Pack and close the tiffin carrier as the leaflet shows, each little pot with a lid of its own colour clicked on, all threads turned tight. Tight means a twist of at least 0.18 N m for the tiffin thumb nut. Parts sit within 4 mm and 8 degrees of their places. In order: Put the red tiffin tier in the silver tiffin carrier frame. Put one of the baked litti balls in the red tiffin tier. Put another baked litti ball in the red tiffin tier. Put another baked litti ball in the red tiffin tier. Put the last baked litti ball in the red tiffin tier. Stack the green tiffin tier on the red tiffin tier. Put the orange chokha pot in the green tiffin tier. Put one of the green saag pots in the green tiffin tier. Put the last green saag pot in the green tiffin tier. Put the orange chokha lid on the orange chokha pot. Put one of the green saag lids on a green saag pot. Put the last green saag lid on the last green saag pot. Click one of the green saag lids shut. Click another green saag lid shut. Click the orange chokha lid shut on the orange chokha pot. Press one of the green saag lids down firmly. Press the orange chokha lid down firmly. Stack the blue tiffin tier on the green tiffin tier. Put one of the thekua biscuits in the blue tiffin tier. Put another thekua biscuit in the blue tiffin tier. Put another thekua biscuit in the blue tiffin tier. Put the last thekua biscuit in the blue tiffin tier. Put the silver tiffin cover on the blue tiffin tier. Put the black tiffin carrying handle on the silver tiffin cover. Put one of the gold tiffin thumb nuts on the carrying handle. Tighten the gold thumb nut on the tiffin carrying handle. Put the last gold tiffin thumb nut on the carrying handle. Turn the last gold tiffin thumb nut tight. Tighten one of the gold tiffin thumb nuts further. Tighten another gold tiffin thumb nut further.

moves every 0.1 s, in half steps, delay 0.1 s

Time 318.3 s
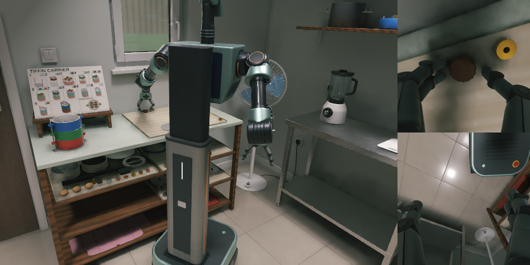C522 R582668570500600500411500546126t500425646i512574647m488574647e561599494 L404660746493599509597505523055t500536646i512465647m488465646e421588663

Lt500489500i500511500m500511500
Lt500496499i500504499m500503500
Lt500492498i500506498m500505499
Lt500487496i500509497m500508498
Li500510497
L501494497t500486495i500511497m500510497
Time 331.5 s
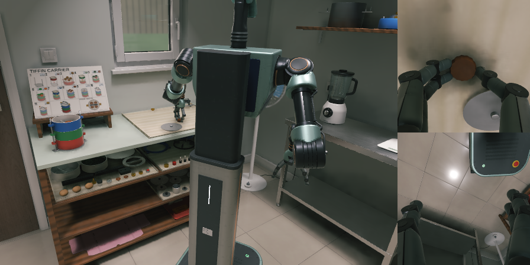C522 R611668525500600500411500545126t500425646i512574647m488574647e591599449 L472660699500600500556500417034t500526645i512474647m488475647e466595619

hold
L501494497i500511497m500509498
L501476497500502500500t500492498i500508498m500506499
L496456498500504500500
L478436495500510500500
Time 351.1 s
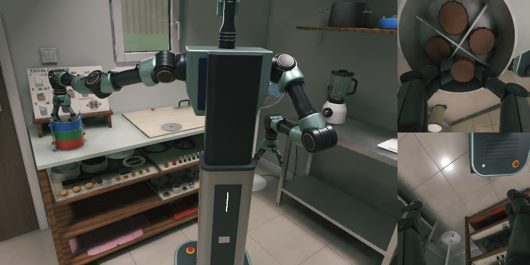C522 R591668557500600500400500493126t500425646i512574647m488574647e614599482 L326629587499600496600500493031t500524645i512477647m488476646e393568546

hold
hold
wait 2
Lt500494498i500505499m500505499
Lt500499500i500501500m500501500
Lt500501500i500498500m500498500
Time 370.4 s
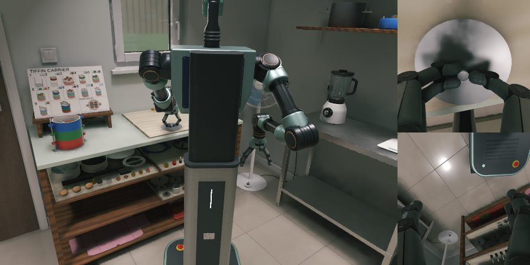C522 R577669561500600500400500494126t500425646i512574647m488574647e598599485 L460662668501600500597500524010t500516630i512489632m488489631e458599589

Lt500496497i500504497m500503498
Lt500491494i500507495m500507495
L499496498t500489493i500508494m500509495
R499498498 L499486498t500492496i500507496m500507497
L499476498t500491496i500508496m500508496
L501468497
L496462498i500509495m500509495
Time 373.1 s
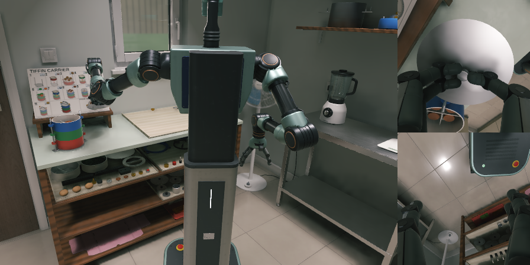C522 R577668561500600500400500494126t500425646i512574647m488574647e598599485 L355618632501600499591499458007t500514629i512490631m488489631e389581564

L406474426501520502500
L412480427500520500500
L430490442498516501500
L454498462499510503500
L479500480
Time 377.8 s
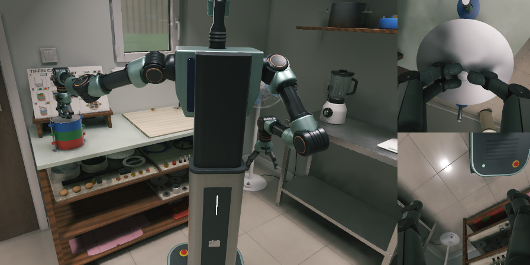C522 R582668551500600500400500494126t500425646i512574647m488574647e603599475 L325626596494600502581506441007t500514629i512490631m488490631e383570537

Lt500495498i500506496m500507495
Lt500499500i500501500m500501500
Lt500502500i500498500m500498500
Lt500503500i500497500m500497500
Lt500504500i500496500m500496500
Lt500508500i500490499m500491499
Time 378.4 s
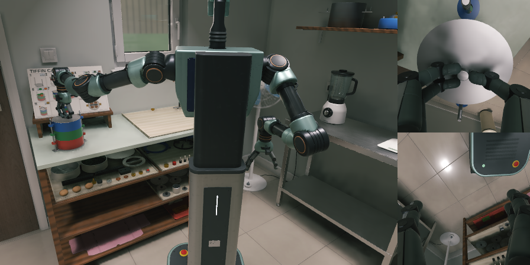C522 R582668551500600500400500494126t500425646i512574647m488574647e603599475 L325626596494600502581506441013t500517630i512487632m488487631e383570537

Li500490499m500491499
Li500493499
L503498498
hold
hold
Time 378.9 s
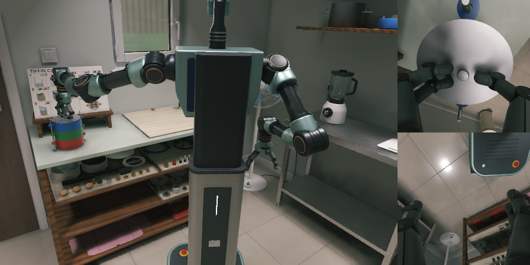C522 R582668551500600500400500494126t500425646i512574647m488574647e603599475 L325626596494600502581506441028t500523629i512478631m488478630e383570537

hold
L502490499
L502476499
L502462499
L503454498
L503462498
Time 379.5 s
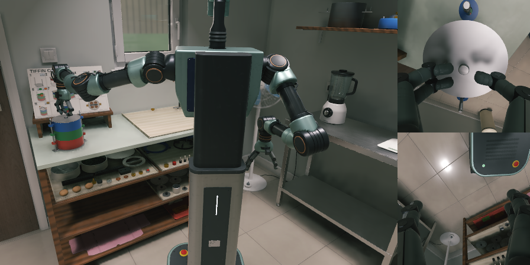C522 R582668551500600500400500494126t500425646i512574647m488574647e603599475 L325619596494600502581507441028t500523630i512478631m488478630e382568536

hold
L502496499
hold
hold
hold
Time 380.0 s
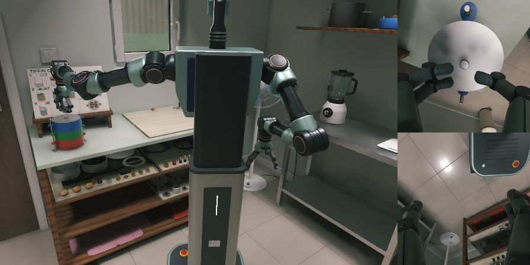C522 R582668551500600500400500494126t500425646i512574647m488574647e603599475 L325617596494600502581506441028t500523630i512478631m488478630e382567536

hold
Lt500505506i500494506m500494506
Lt500521515i500478515m500478515
Lt500536517i500460517m500460517
Lt500540510i500456509m500456509
Lt500528502
Lt500518498i500485498m500485498
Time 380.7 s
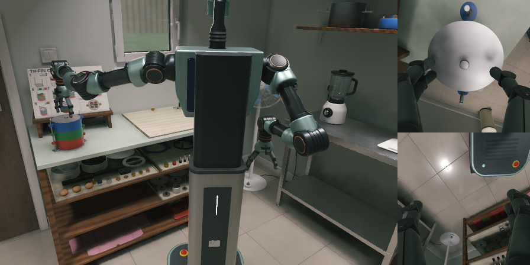C522 R582668551500600500400500495126t500425646i512574647m488574647e603599475 L325617596494600502581506441111t500563648i512435648m488435648e382567536

hold
hold
L518488506501496497500t500496500i500504500m500504500
L535480516500490496500t500487500i500512500m500512500
L551472523499484494500i500512500m500512500
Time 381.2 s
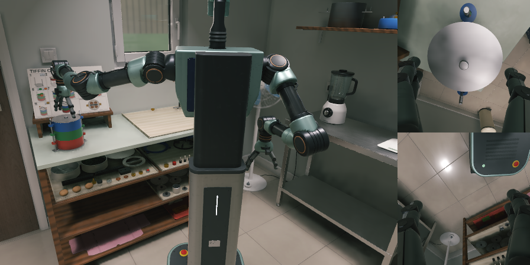C522 R582668551500600500400500494126t500425646i512574647m488574647e603599475 L326617596494600502581506442126t500574646i512427647m488427647e382567536

L559470528498482492500t500490499i500511499m500511499
L551472523499486494500t500494500i500511500m500511500
L538478517500490496500t500495500i500511500m500512500
L520488506500494496500t500495500i500512500m500512500
Lt500494500i500512500m500512500
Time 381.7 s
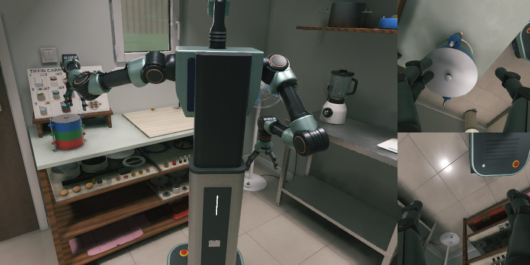C522 R582668551500600500400500494126t500425646i512574647m488574647e603599475 L340610603500600500589501454093t500558646i512448647m488448647e383568539

L502498499500500500500t500493500i500512500m500512500
L502498499t500492500i500512500m500512500
Lt500491500i500512500m500512500
Lt500491500i500512500m500512500
Lt500491500i500511500m500511500 B502499499
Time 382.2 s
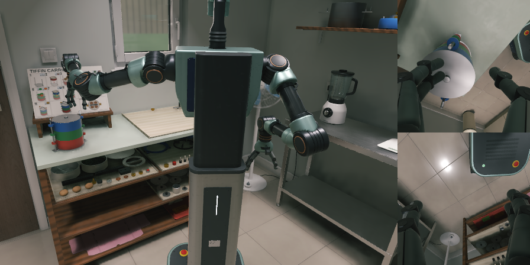C522 R582668551500600500400500494126t500425646i512574647m488574647e603599475 L340610603500600500589500454067t500548646i512464647m488464647e383569539

Lt500491500i500505500m500505500 B507497495
Lt500488500i500504500m500504500 B515494491
Lt500488500 B523491486
Lt500497499i500504499m500504499 B530488481
Lt500487496i500512497m500512497 B538485475
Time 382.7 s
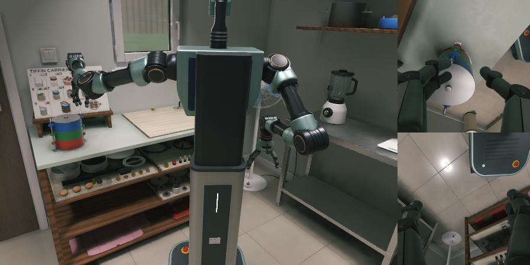C522 R586668556500600500400500498126t500425646i512574647m488574647e605599481 L346610616500600501587500451040t500531646i512474647m488474647e388569554

Lt500496499i500502499m500502499 B544483472
Lt500487497i500507498m500507498 B550480469
Lt500502502i500494502m500494502 B555478465
B557477463
B561475461
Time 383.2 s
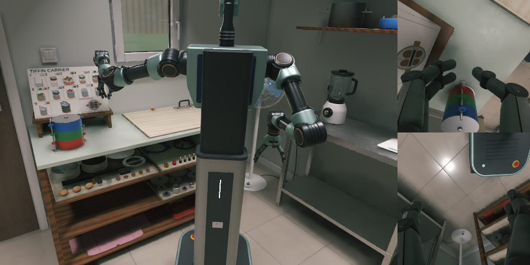C522 R599668572500600500400500508126t500425646i512574647m488574647e610599494 L366610657500600500582500442024t500521643i512480645m488481645e401569587

B564473459
Li500499500 B565473458
B564474459
B564473459
B563474459
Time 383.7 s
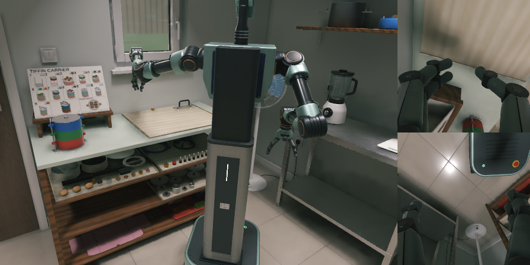C522 R625668596500600500403500525126t500425646i512574647m488574647e623599519 L410610719500600500571500429035t500526646i512475647m488475647e435569650

B558476462
B557477463
B551479468
B547481470
B541484474
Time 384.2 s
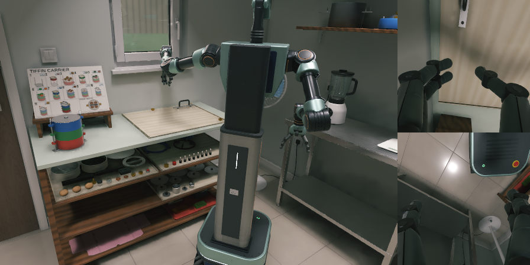C522 R648668612500600500407500538126t500425646i512574647m488574647e635599535 L452610763500600500560500420035t500526646i512475647m488475647e466568689

B533487478
B527489483
B519493488
B511496493
hold
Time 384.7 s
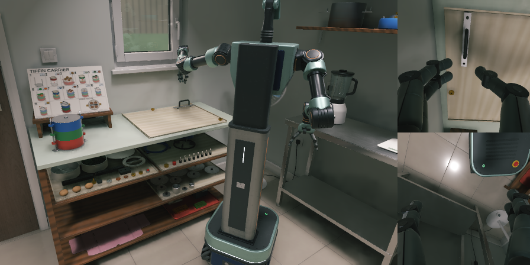C522 R660669618500600500410500544126t500425646i512574647m488574647e641599541 L474610782500600500555500417035t500526646i512475647m488475647e480568704

hold
hold
hold
hold
hold
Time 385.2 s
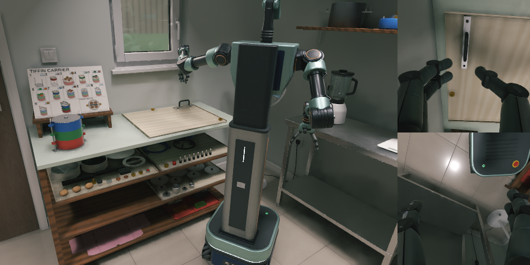C522 R660668618500600500410500544126t500425646i512574647m488574647e641599542 L475610783500600500555500416035t500526646i512475647m488475647e481569705

hold
hold
L503522493
L505554492
L508584493
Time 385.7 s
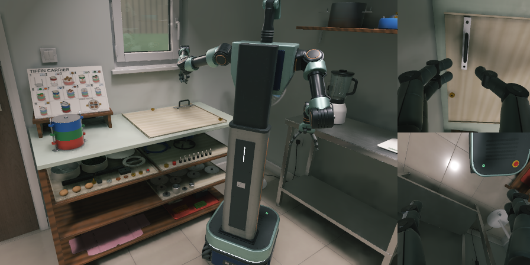C522 R660668618500600500410500544126t500425646i512574647m488574647e641599542 L475612783500600500555500416035t500526646i512475647m488475647e481569705

L508606493
L506612494
L502606496
L503582498
L503554498
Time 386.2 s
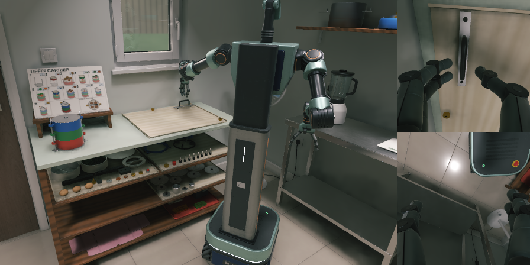C522 R660668618500600500410500544126t500425646i512574647m488574647e641599542 L476640782501600500555500416035t500526646i512475647m488475647e485580702

L501524497
L501506497
hold
hold
Lt500495500i500505500m500506500
hold
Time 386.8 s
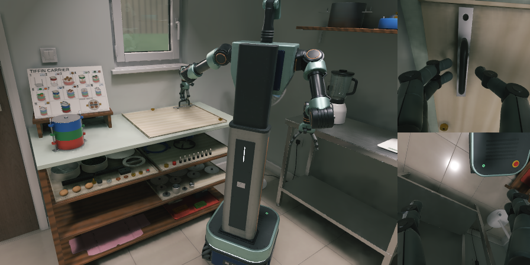C522 R660668618500600500410500544126t500425646i512574647m488574647e641599542 L477648781500600500555500416035t500526646i512475647m488475647e487583703

Lt500495500i500505500m500506500
Lt500495500i500506500m500506500
Lt500495500i500505500m500506500
Lt500495500i500506500m500506500
Lt500495500i500506500m500506500
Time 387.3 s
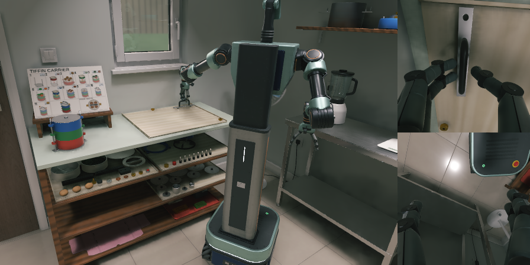C522 R660668618500600500410500544126t500425646i512574647m488574647e641599542 L477648781500600500555500416019t500519646i512482647m488483647e487583703

Lt500495500i500506500m500506500
Lt500495500i500506500m500506500
Lt500499500i500506500m500501500
Lt500494497i500504498m500506497
Lt500484493i500511495m500513494
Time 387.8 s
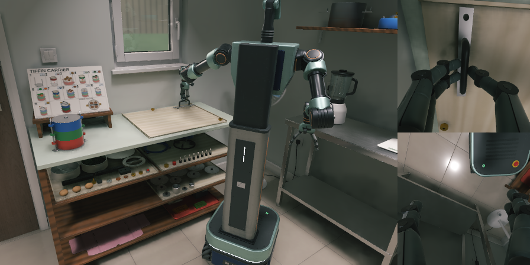C522 R660668618500600500410500544126t500425646i512574647m488574647e641599542 L477648781500600500555500416009t500515646i512488648m488488648e487583703

Lt500475487i500517491m500519491
Lt500474485i500519490m500521490
L501486497t500474486i500520490
L501466497t500475486m500522489
L500444496500506500500
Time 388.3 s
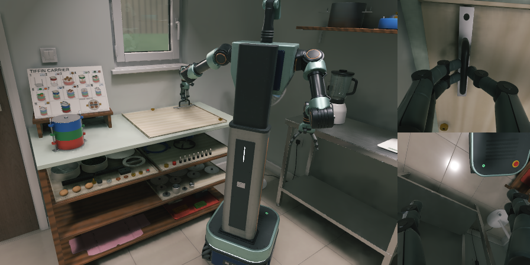C522 R660668618500600500410500544126t500425646i512574647m488574647e641599542 L477647781500600500555500416006t500512645i512489647m488489647e487582703

L502424492500512500500
L500404488500518500500
L501394486500524500500
L502390485500526500500
L501386486500528500500
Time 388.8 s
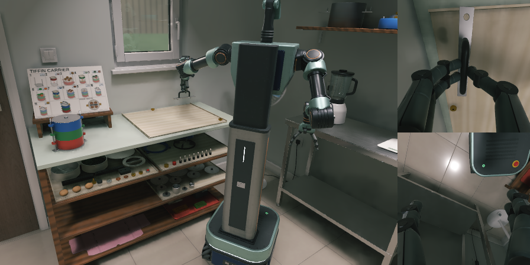C522 R660668618500600500410500544126t500425646i512574647m488574647e641599542 L477623780500600501541501409006t500512645i512489647m488489647e476569700

L500390484499528498500
L501396486499526498500
L502414487500520500500
L501434490500516500500
L502458492500510500500
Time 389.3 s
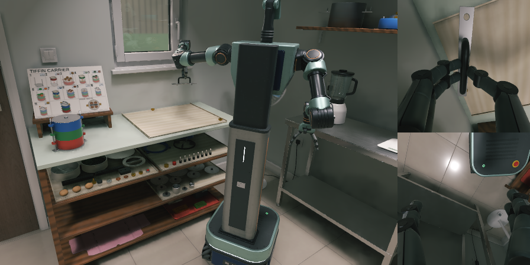C522 R660668618500600500410500544126t500425646i512574647m488574647e641599542 L476599777500600501521500402006t500512645i512489647m488489647e473558699

L501482495
hold
hold
hold
hold
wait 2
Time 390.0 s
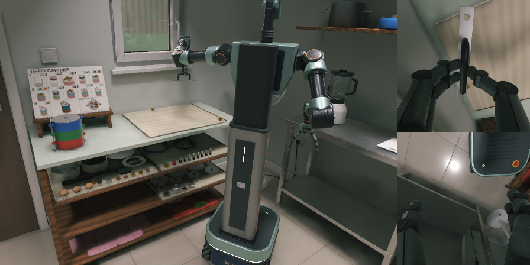C522 R660668618500600500410500544126t500425646i512574647m488574647e641599542 L476594776500600500516500401006t500512645i512489647m488489647e472556699

L503496498
hold
hold
hold
B499501503
B494504510
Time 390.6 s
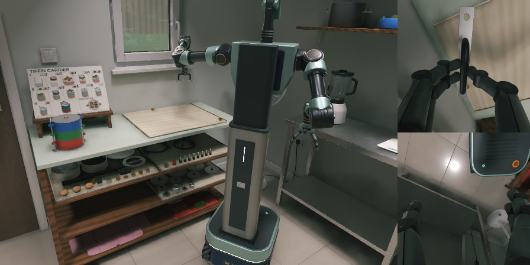C522 R660668618500600500410500544126t500425646i512574647m488574647e641599542 L477594776500600500516500401006t500512645i512489647m488489647e473557699

L500498496 B488508521
B481512533
B476516544
B471519552
B466522561
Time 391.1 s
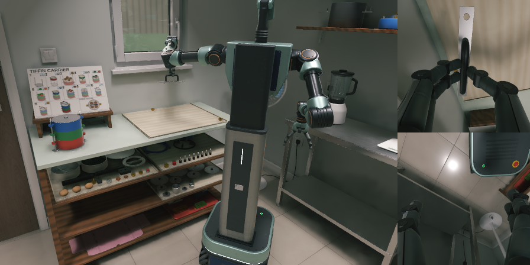C522 R650668621500600500406500534126t500425646i512574647m488574647e640599543 L449594757500600500528500404006t500512645i512489647m488489647e457556683

B462524567
B459526573
B457526575
B455527579
B455527579
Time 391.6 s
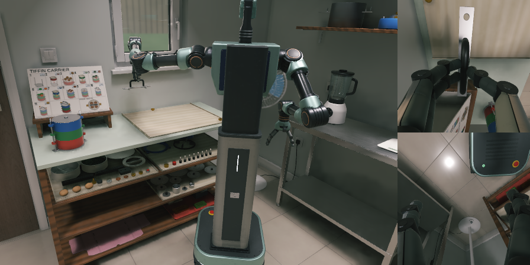C522 R624668624500600500400500508126t500425646i512574647m488574647e635599545 L394594702500600500552500415006t500512645i512489647m488489647e422556634

B456526578
B459525573
B462523568
B466521561
B470519553
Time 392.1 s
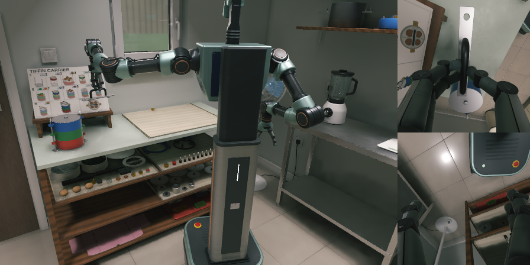C522 R598668619500600500402500480126t500425646i512574647m488574647e631599547 L356594630500600501574500432006t500512645i512489647m488489647e401556573

Lt500476487i500521489 B476516543
B482512534
B489508522
B494504511
hold
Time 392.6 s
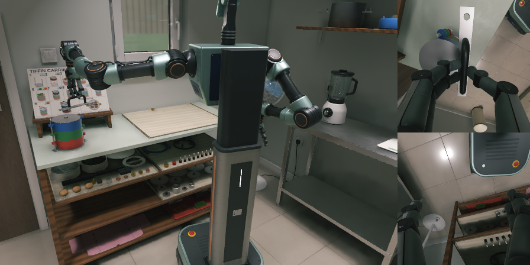C522 R586668614500600500406500467126t500425646i512574647m488574647e628599547 L345594593500600501582501442006t500512645i512490646m488489647e397556538

hold
hold
hold
hold
hold
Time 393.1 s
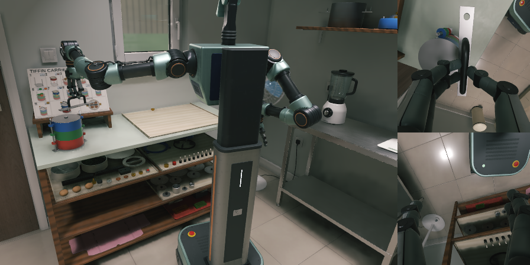C522 R586668614500600500406500467126t500425646i512574647m488574647e627599547 L345594594500600500582500443006t500512645i512490646m488489647e397556537

hold
hold
L480500502
L456506505
L449512512498502501500
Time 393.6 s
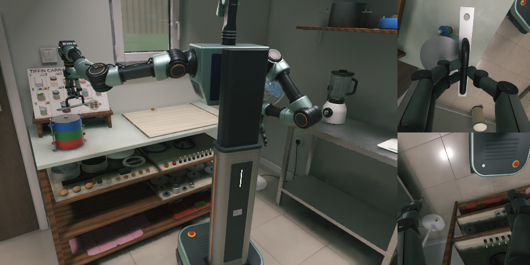C522 R586668614500600500406500467126t500425646i512574647m488574647e627599547 L340595594500600501582500443006t500512645i512490646m488489647e397562544

L443516514
L443516514496502500500
L452518510
L467524508
L485530502499502503500
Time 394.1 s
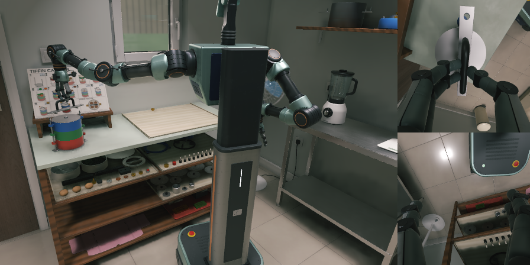C522 R586668614500600500406500467126t500425646i512574647m488574647e627599547 L327600597501600499581498442006t500512645i512490646m488489647e397560565

L497530499499502503500
L501516497
L502502499
hold
hold
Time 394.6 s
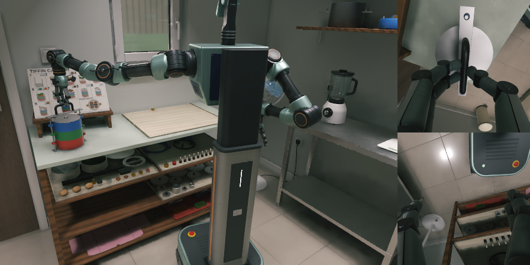C522 R586668614500600500406500467126t500425646i512574647m488574647e627599547 L325606597500600499581499441006t500512645i512490646m488489647e398560568

L503500498501500502500
L503504498
L502508496501500502500
L503510498
hold
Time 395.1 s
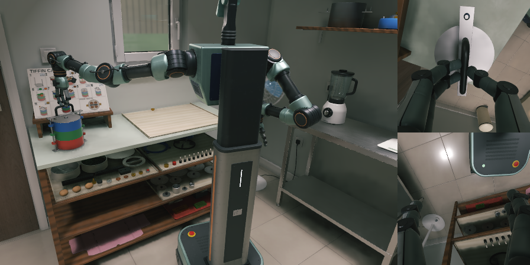C522 R586668614500600500406500467126t500425646i512574647m488574647e627599547 L325608597499600499581500441006t500512645i512490646m488489647e398562566

L503498501
hold
L503496498
hold
hold
L503500498
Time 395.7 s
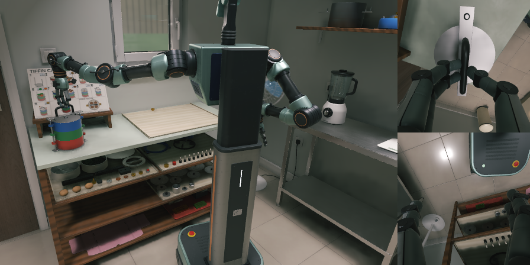C522 R586668614500600500406500467126t500425646i512574647m488574647e627599547 L325608597499600499581500441006t500512645i512490646m488489647e398562566

L503502498
L502502499
L503498501
L504496500
hold
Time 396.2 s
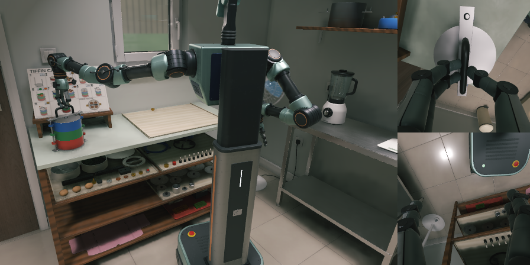C522 R586668614500600500406500467126t500425646i512574647m488574647e627599547 L325609597499600499581500441006t500512645i512490646m488489647e398563566

hold
Lt500482491i500516492m500517492
Lt500494498i500506498m500506498
Lt500501500i500499500m500499500
Lt500502500i500498500m500498500
Lt500502500i500497500m500497500
Lt500503500i500496500m500496500
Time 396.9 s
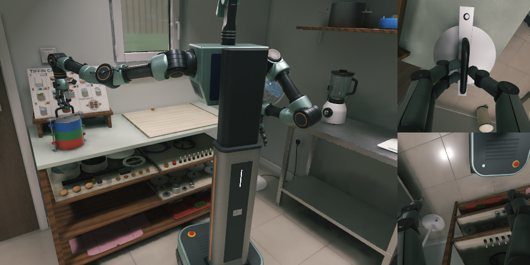C522 R586668614500600500406500467126t500425646i512574647m488574647e627599547 L325609597499600499581500441010t500515646i512488647m488488647e398563566

Lt500510500i500490500m500489500
Lt500508500m500491500
hold
hold
L502494499
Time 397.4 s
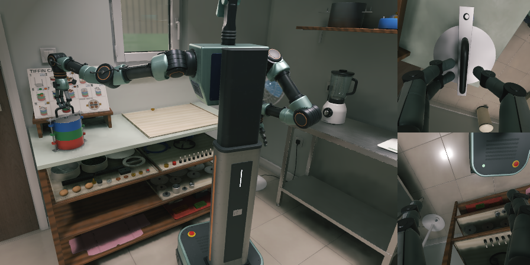C522 R586668614500600500406500467126t500425646i512574647m488574647e627599547 L325609597499600499581500441029t500524646i512478647m488478647e398563566

L503476498
L503456498
L503442498m500500499
L504440500
L503460498
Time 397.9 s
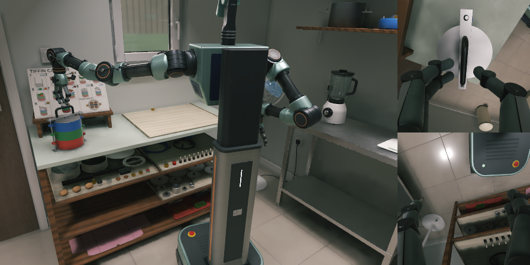C522 R586668614500600500406500467126t500425646i512574647m488574647e627599547 L325602597499600499581500441030t500524646i512477647m488477647e398559567

L503484498
hold
hold
L522502510499514503500t500505500i500495500m500495500
L544506518499528505500
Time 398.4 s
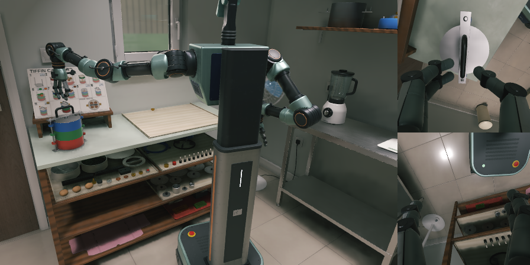C522 R586668614500600500406500467126t500425646i512574647m488574647e627599547 L326597597499600499580501440030t500524646i512477647m488477646e398560566

L558516523498538508500
L570526528498546508500
L578534532497552507500
L588544538494558506500
L595554541494562509500
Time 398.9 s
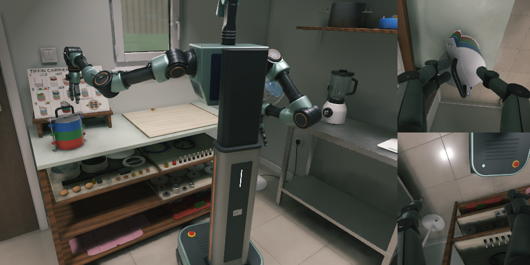C522 R586668614500600500406500467126t500425646i512574647m488574647e627599547 L343604605490600498549503413039t500529646i512472647m488472646e399572549

L582548535492552507500
L558532523495536503500
L531516512498518501500
hold
hold
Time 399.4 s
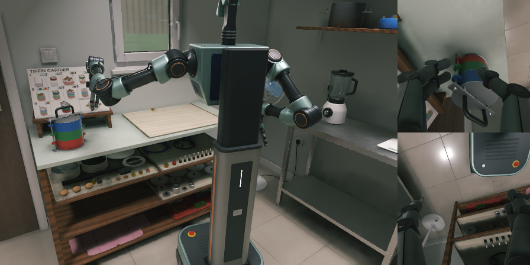C522 R586668614500600500406500467126t500425646i512574647m488574647e627599547 L358614612484599497517500401040t500529646i512472647m488472646e401576545

L502498499
hold
hold
B501500497
B503501490
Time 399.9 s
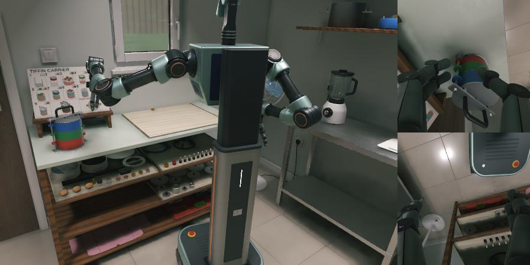C522 R586668614500600500405500467126t500425646i512574647m488574647e627599547 L358614612485599498516500401040t500529646i512472647m488472646e401576546

B505502479
B508503467
B510503457
B513504448
B515504441
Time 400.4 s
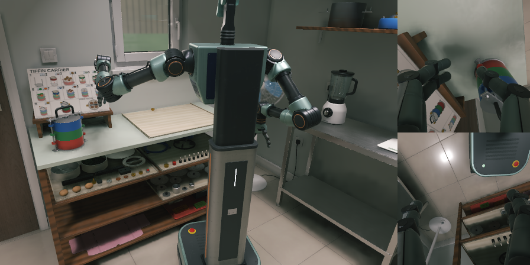C522 R591668611500600500402500480126t500425646i512574647m488574647e623599539 L364614639485599500503500400040t500529646i512472647m488472646e399576567

B517505433
B517505428
B519505423
B519505423
B519505422
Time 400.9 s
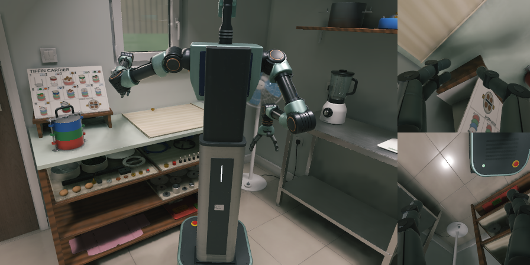C522 R599668602500600500400500508126t500425646i512574647m488574647e610599524 L389614692485599504476500403040t500529646i512472647m488472646e403576614

B519505424
B518505428
B517505430
B515504437
B514504444
